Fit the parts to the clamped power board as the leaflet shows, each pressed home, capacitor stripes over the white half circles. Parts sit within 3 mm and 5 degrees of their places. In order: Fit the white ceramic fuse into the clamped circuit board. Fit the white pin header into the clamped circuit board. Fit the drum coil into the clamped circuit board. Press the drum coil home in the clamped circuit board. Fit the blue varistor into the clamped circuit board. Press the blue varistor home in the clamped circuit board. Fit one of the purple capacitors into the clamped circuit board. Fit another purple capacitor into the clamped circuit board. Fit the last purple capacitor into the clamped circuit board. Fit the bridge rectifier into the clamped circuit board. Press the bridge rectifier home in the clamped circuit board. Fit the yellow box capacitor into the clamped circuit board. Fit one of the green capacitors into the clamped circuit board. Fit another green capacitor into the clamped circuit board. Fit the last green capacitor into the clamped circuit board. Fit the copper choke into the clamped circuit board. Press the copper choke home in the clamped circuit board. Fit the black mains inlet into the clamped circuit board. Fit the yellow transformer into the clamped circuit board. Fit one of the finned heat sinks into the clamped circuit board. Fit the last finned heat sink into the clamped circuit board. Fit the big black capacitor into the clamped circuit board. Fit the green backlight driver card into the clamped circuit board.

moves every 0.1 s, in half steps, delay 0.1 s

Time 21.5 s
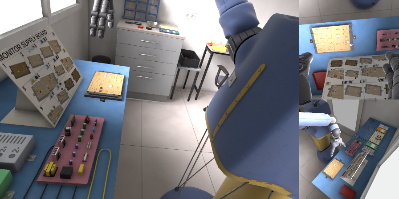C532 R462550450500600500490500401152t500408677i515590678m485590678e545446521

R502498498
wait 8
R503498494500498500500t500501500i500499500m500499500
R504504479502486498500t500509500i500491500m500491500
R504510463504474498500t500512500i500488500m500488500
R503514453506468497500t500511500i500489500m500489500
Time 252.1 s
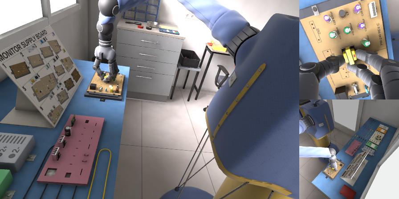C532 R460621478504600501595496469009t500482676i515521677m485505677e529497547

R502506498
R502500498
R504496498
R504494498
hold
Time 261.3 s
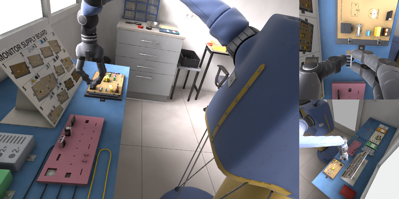C532 R452607442506600500600494503006t500485676i515513678m485514678e509483520

R507502602
R506510596e542512552
R506524572
R505536546
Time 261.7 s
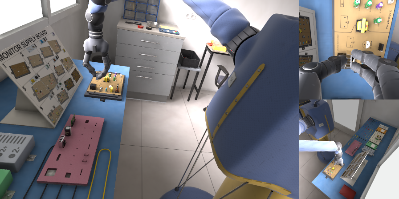C532 R453609464506600500600494504006t500485676i515513678m485514678e520485534

R504540522
R502534504502500500500
R502518498
hold
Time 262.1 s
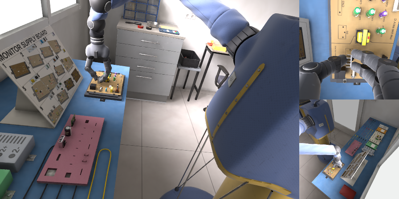C532 R453617468506600501600494504006t500485676i515513678m485514678e521490537

hold
hold
R502498498
R502500498498500500500
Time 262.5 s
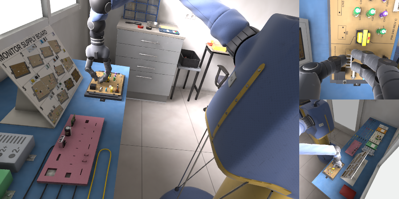C532 R454617468506600501600494503006t500485676i515513678m485514678e521490537

R502502498
R502504500
R502502498
R502502498
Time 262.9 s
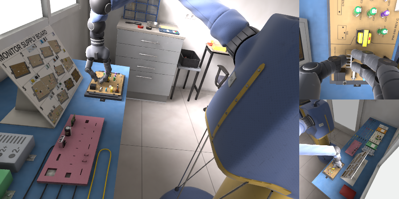C532 R454618468506600500600494504006t500485676i515513678m485514678e521491538

hold
R502500498
hold
hold
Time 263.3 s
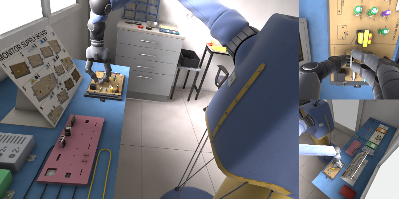C532 R454619468506600500600494504006t500485676i515513678m485514678e521492538

hold
R502500498
R502504496
R502506498
R502512498
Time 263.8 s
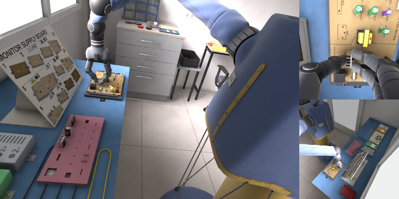C532 R454620468506600500600494504006t500485676i515513678m485513678e520492538

R502516498
R502518498
hold
hold
R504510498
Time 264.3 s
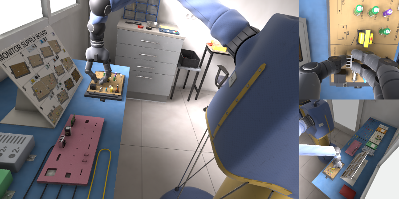C532 R453620468506600500600494504005t500486676i515513677m485514677e520493538

R504502498
R504498498e502496500
R504494498
hold
hold
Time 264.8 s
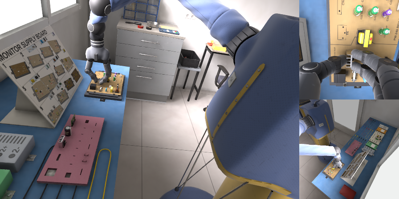C532 R453620468506600500600494504006t500485676i515514678m485514677e520491537

Rt500511496i500492497m500492497
Rt500501500i500499500m500499500
Rt500499500i500502500m500501500
R502494496i500500499
R502476496t500500499i500501499m500501499
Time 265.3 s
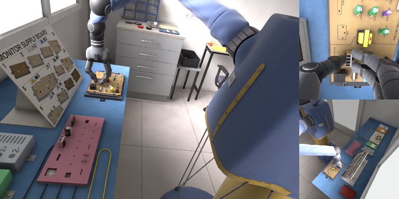C532 R454620468506600500600494504009t500483677i515515678m485515678e520491538

R501458492t500499499i500502500m500502500
R500450466m500502500
R497456436t500498500i500502500
R494470410i500502500e460480448
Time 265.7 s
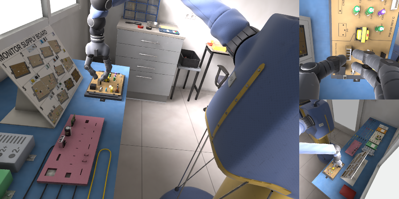C532 R454613465506600500600494504012t500482676i515516678m485517678e521488536

R493486398m500501500e451486439
R494494392t500499501e447494435
R495496394e447500437
R495496396e449502435
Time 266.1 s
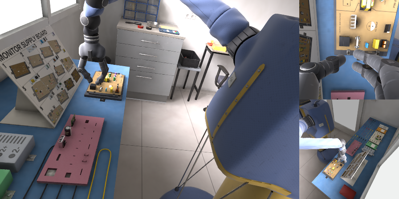C532 R452609445506600501600494504014t500481676i515518678m485518678e511484523

R495498394e450504433
R495498394498498502500e454502431
R494496392
R497498394
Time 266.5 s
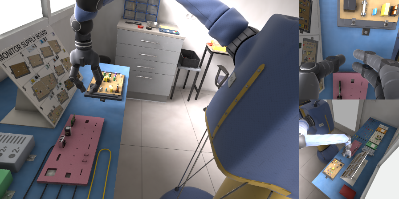C532 R451609423506600501600494504015t500480677i515518678m485518678e500483507

R497500396
R495498394e461506420
R495496394e465504417
R495498394500500502500e467506417
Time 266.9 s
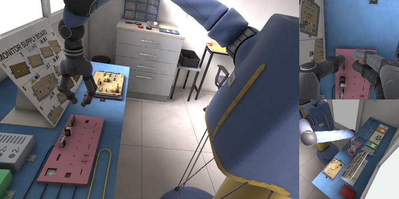C532 R449609400506600500600494504015t500480677i515518678m485518678e491484490

R495500396e469510417
R495500398e471512417
R496504404e475514422
R497510418
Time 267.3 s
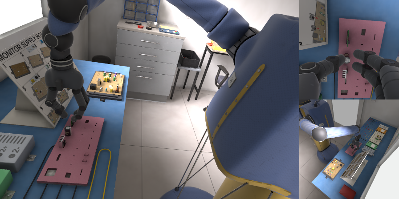C532 R448609378505600501600495504015t500480677i515518678m485518678e485485470

R499516432
R499522456
R499524476
R501514492
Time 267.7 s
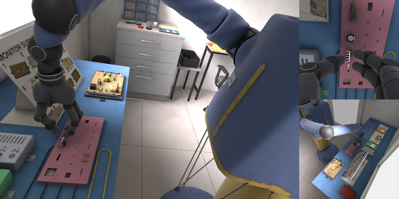C532 R447613363505600501600495504015t500481677i515518678m485518678e481489457

R502504496
hold
hold
R504504498498498502500
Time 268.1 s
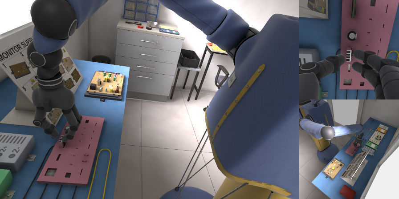C532 R447615362505600501600495504015t500480677i515518678m485518678e480490457

R504508498
R502514498
R502516498
R502518498
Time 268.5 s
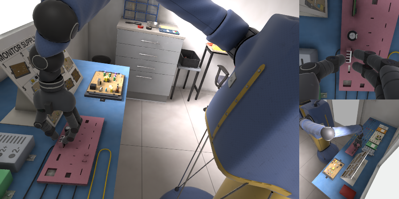C532 R447618362504600500600496505015t500480677i515518678m485518678e479491457

R502514500
R502512500
R502508498
R502504498
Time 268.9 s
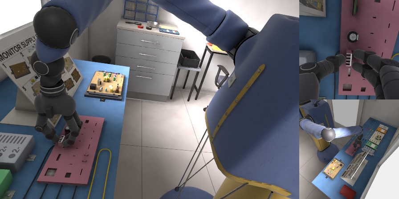C532 R447621362504600500600496505015t500480677i515518678m485518678e479494457

hold
Rt500505500i500497501m500497501
Ri500496501m500496501
Rt500506500i500496500m500495500
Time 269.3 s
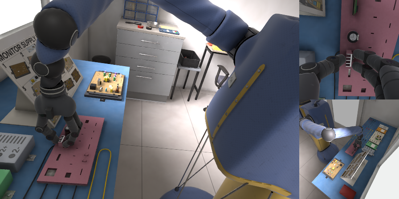C532 R447622362504600500600496505012t500483677i515517678m485517678e478494457

Rt500501500i500494500m500494500
Rt500508496i500494497m500494497
Rt500516492i500489495m500489495
Rt500523489i500485493m500485493
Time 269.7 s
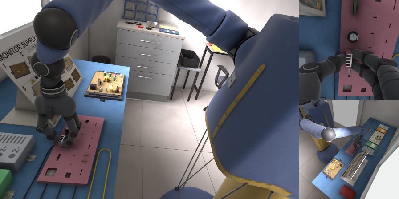C532 R447621362504600500600496505008t500484677i515514678m485514678e478494457

hold
Rm500484493
R502496498t500520490
R502492498
R502486498
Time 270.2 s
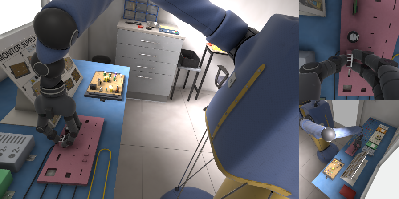C532 R447621362504600500600496505006t500486676i515514678m485514678e478494457

R502482498
R502478498
R502476498e506484495
R502482498
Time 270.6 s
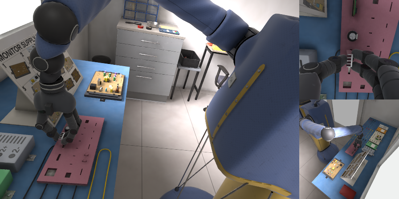C532 R447618362504600500600496505006t500486676i515514678m485514678e479493458

hold
hold
hold
hold
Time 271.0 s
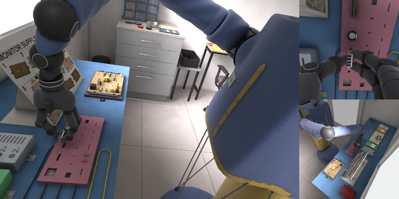C532 R447616362504600500600496505006t500486676i515514678m485514678e480490457

R502476500
R503454506
R502450536
R502464570
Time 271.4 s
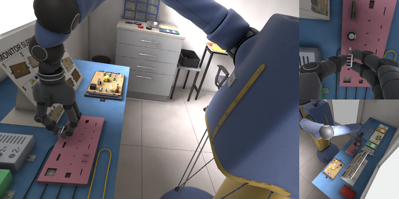C532 R447610364504600500600496505006t500486676i515514678m485514678e481488459

R502478596
R504490606502502498500e525490586
R502496608e527492584
R501496604502500498500e529496583
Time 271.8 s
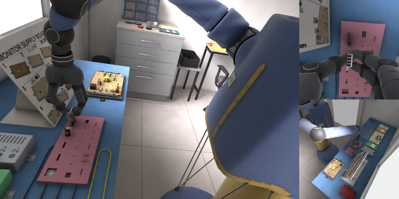C532 R447607385504600500600496505006t500486676i515514678m485514678e486484476

R503498606e531500585
R503498606e533502583
R502498608502502498500e535502581
R501496606e538502576
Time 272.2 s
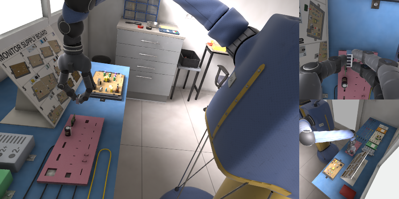C532 R447607408505600500600495505006t500486676i515514678m485514678e494483494

R503496606e540504574
R503498606502500498500e542504574
R501498606e542504568
R501496606e543506566
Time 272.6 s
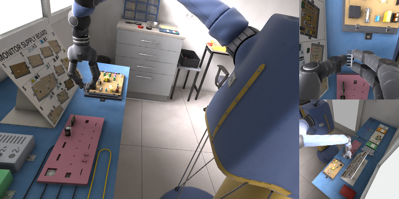C532 R447607432506600500600494504006t500486676i515514678m485514678e503483511

R503496606e545508564
R503496606502500498500e547508561
R502498608e544508556
R501498606e544508554
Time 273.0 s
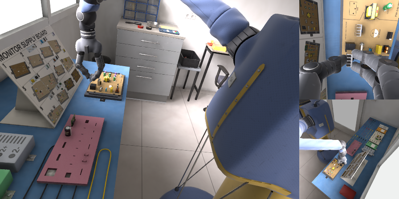C532 R447607456507600500600493504006t500486676i515514678m485514678e514484526

R503502602e542512550
R503508598502502500500e537516544
R502522572e522522532
R503538544e506526519
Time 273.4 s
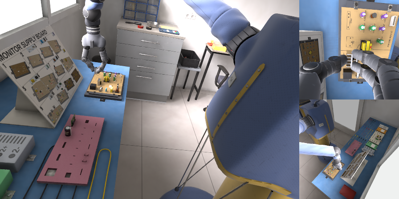C532 R447609478508600499600492503006t500486676i515514678m485514678e523486537

R502542518
R502534504
R502518498
hold
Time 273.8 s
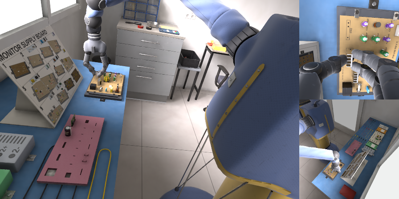C532 R448617482508600500600492503006t500486676i515514678m485514678e524491540

hold
hold
R502498498
R504500498498500502500
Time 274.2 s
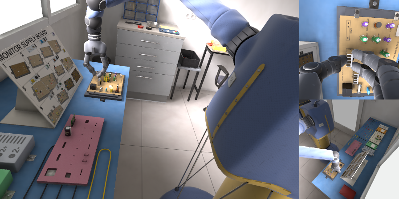C532 R448617482508600500600492503006t500486676i515514678m485514678e524491540

R504500498
R504500500
R502502498
R502502498
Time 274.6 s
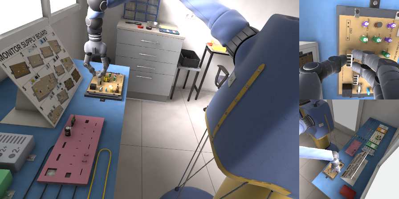C532 R448618482507600499600493503006t500486676i515514678m485514678e524492541

R502502498
hold
hold
R502498498
hold
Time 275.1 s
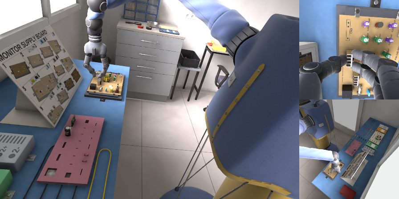C532 R448619482507600499600493503006t500486676i515514678m485514678e524492541

hold
R502500498500502498500
R502502498
R502506498
R502510498
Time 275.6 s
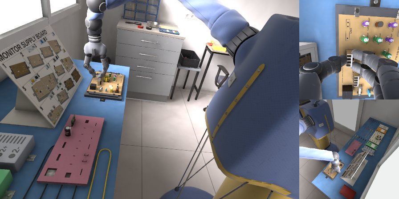C532 R448620482508600499600492502006t500486676i515514678m485514678e524493541

R502514498
R502516498
R502516498
R504514498
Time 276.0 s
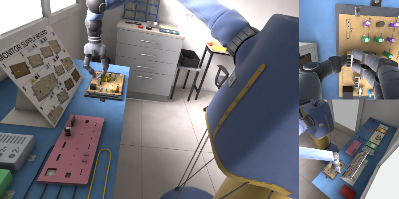C532 R448620482508600499600493502005t500486675i515514677m485514677e523493541

R504506498
R504500500
R504494498
R504492498
R502492498
